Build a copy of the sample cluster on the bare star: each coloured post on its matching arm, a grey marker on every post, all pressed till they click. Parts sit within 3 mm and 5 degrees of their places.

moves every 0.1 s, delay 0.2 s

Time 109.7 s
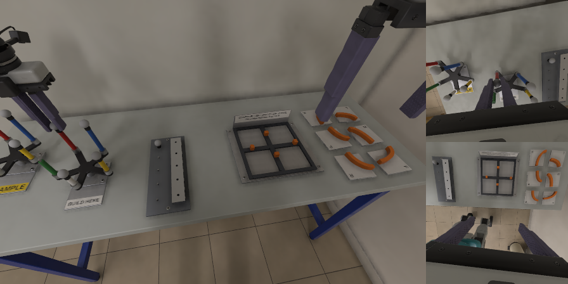C549 R559549308500600500600500504128e615489258 L392593347500600500599500514021e380520273

L500513500
hold
hold
L499505500e500498499
L499499500e501495499
L500498500
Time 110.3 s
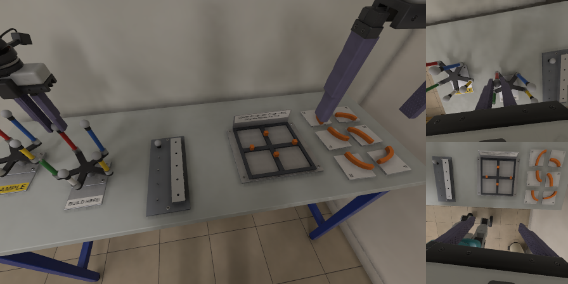C549 R559549308500600500600500504128e614489258 L392594347500600500599500514021e380520273

L500497500
hold
hold
L500497500500500500521
hold
hold
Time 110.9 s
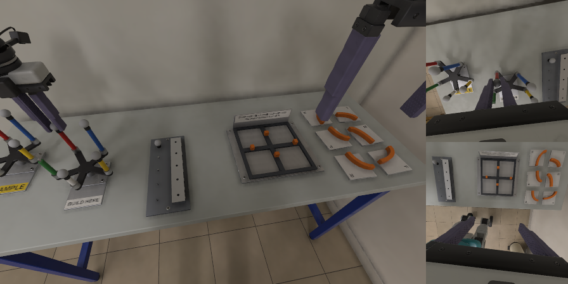C549 R559549308500600500600500504128e615489258 L392593347500600500599500514021e380519273

hold
hold
hold
hold
L500495500
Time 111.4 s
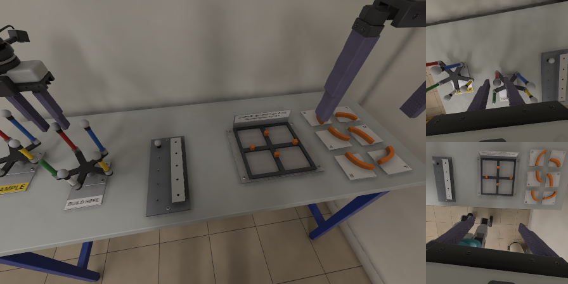C549 R559549308500600500600500504128e615489258 L392592347500600500599500514042e380519273

L500487500
L501477500
L505472500
L521475504
L537483508
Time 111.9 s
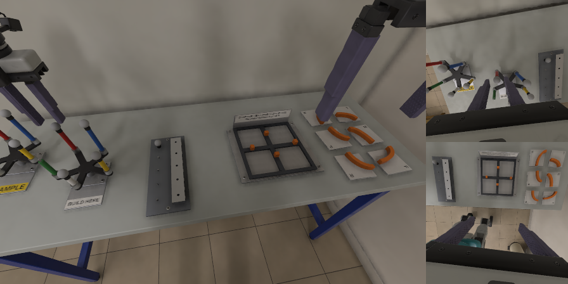C549 R559549308500600500600500504128e615489258 L393583347500600500599500514042e381516273

L544491510e518490516
L546497510e520491517
L546502510e521495518
L546507510e522499518
L545511510
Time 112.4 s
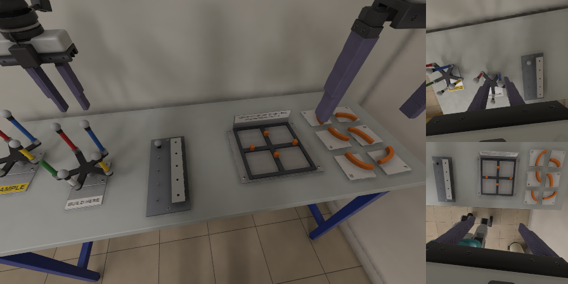C549 R559549308500600500600500504128e615489258 L417579352500600500599500514042e391512281

L544515509
L541521509
L538526508
L534531508e521511515
L530535507e520513514
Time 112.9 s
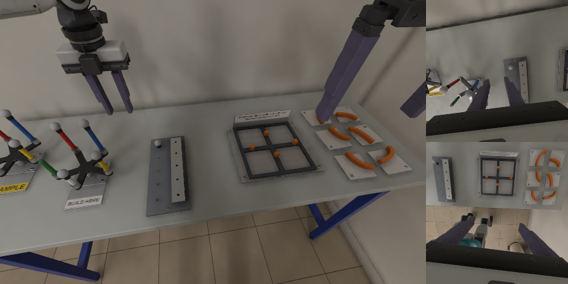C549 R559549308500600500600500504128e615489258 L440589356500600499599500514042e404516291

L524539505e516518512
L517542504e512520509
L511539503
L506533502
L502523500
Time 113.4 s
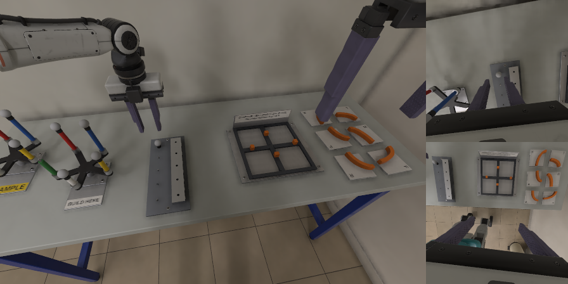C549 R559549308500600500600500504128e615489258 L452610359500600499599500514042e413525298

L501514500
L500507500
hold
hold
hold
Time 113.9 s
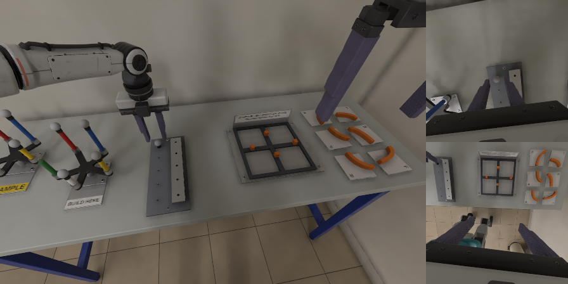C549 R559549308500600500600500504128e615489258 L453618359500600500599500514042e414530298

L500505500
L499512500
L500516500
L500516501
L500511501
L500506500
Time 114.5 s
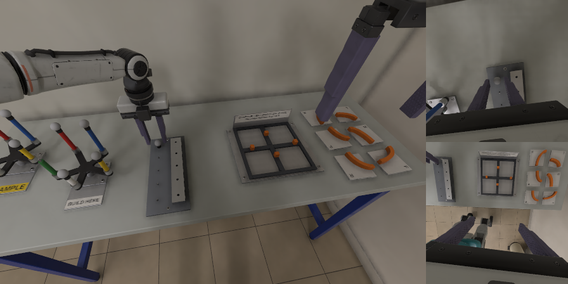C549 R559549308500600500600500504128e615489258 L453623359500600500599500514042e415533299

L500503500
hold
hold
L500500500500500500460
L500499500500500500460
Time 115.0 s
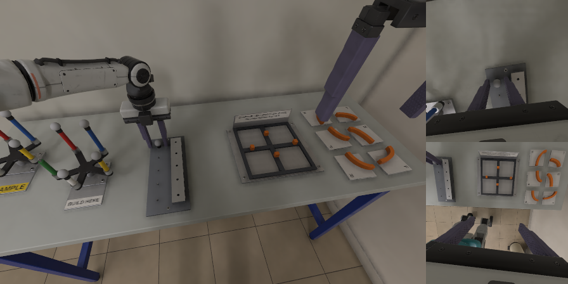C549 R559549308500600500600500504128e615489258 L453626359500600500599500514042e415534299

L500499500500500500460
L500500500
L500500500500500500465
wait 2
L500496500e501494500
L500490500
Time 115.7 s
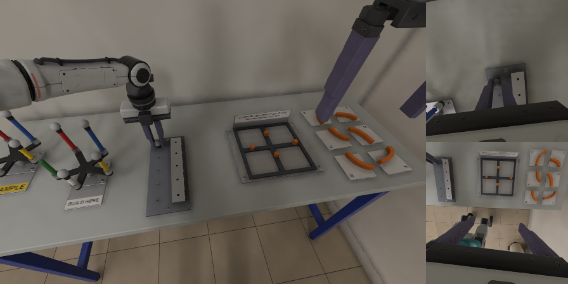C549 R559549308500600500600500504128e615489258 L453625359500600500599500514021e415534299

L500479500
L500470500
L499460499
L498453498e496474495
L494451496
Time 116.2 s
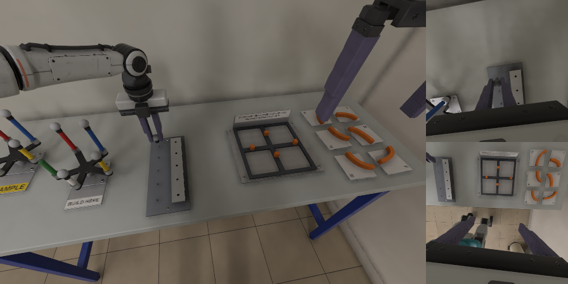C549 R559549308500600500600500504128e615489258 L453614359500600500599500514021e413526298

L487453493
L479459488
L472464484
L466470480e471483477
L462477478
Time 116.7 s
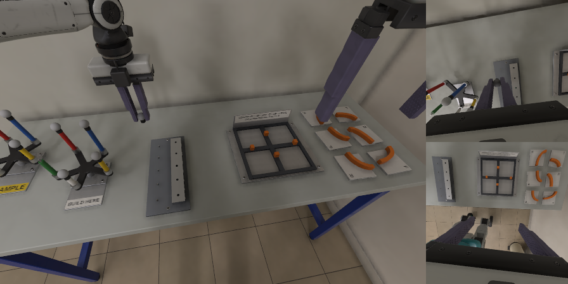C549 R559549308500600500600500504128e615489258 L445589355500600501599500514021e403514290

L459484477
L457490476
L457495476e470500471
L457499475e472502470
L457503475e473507469
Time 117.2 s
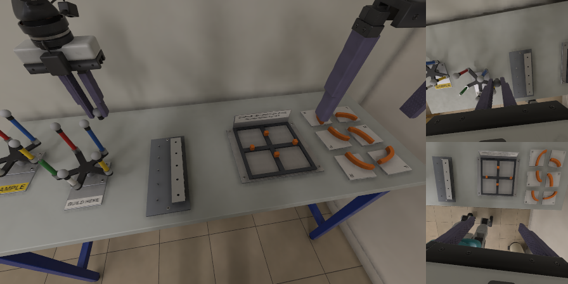C549 R559549308500600500600500504128e615489258 L423579343501600501599499514021e385511275

L457507476e475511469
L457512477e478513470
L460516478
L467519481
L476520486
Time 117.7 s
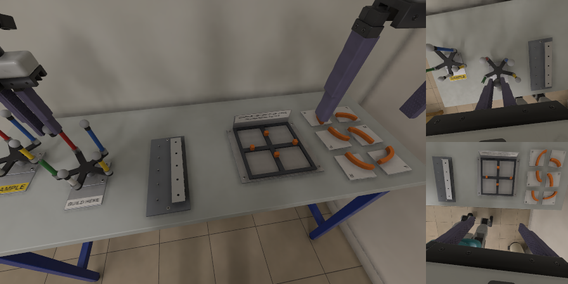C549 R559549308500600500600500504128e615489258 L399583330501600500599499514021e371517258

L486518492
L494513497
L498506499
hold
hold
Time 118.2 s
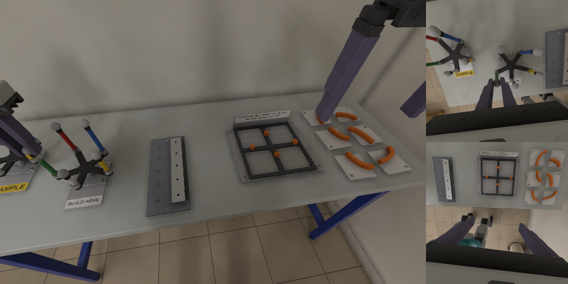C549 R559549308500600500600500504128e615489258 L390592324500600500599500514021e368522253

hold
L500505501
L500510501
L500510500
L500507500
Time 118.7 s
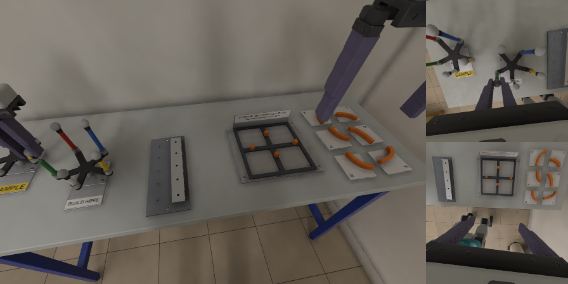C549 R559549308500600500600500504128e615489258 L389594324500600500599500514021e368523253

L500504500
hold
hold
L500502500
L500505500
L500508500
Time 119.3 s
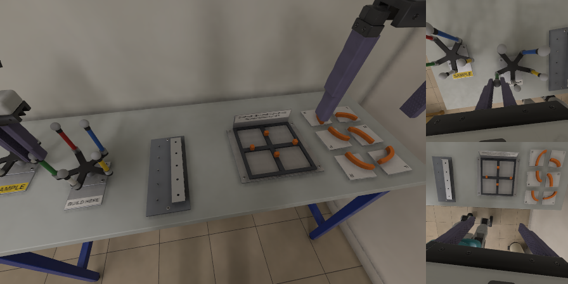C549 R559549308500600500600500504128e615489258 L389596325500600500599500514021e367523253

L500513500
hold
L500513500
hold
hold
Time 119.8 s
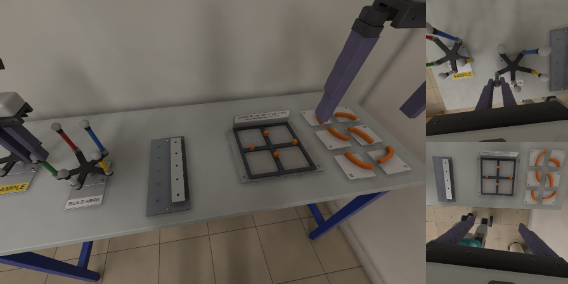C549 R559549308500600500600500504128e614489259 L389597325500600500599500514021e367524254

L500505500
L500499500
L500498500e500497499
L500497500e501494500
Le501496501
hold
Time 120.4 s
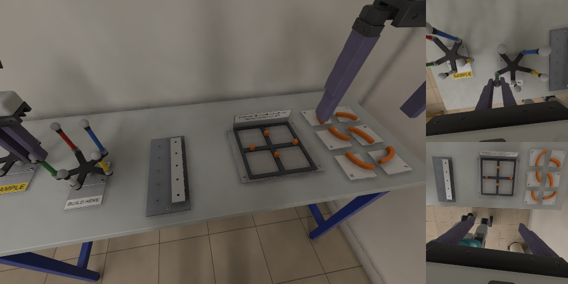C549 R559549308500600500600500504128e615489258 L389597324500600500599500514021e368523253

L500497500500500500521
hold
hold
hold
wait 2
L500501500
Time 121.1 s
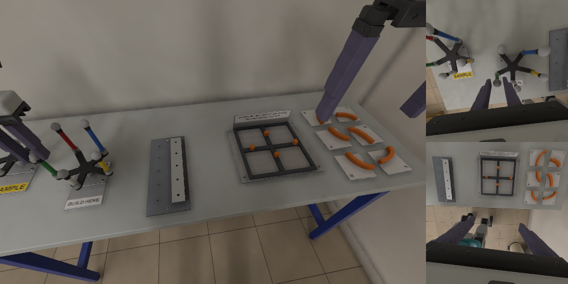C549 R559549308500600500600500504128e615489258 L389596325500600500599500514042e368523253

L500496500
L500490499
L500481500
L500473500500500500540
L501466500500500500540
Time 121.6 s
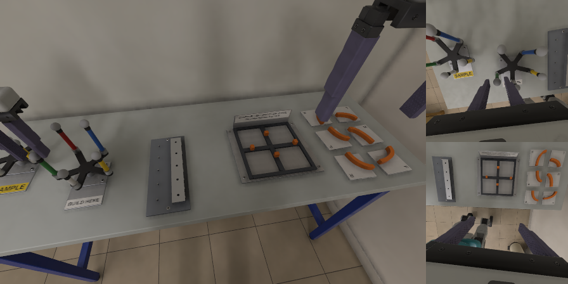C549 R559549308500600500600500504128e615489258 L389593324500600500599500514042e368522252

L501462499499500500540
L502460499499500500540
L504461498500500500540e505485502
L508469496500500500540
L513477494500500500540
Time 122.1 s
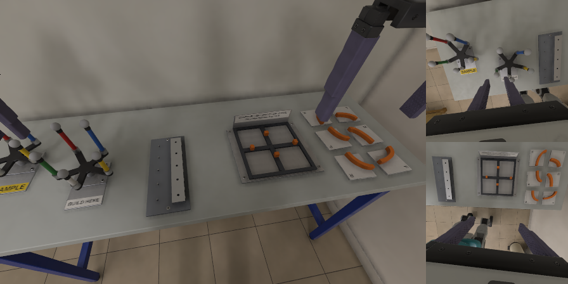C549 R559549308500600500600500504128e615489258 L390572324500600500599500514043e369516253

L512486494499500500524
L509493496
L505498498500500500500
hold
hold
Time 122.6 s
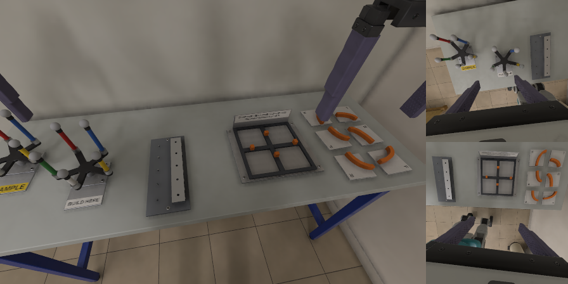C549 R559549308500600500600500504128e615489258 L396563322500600500599500514100e370513253

hold
hold
hold
hold
hold
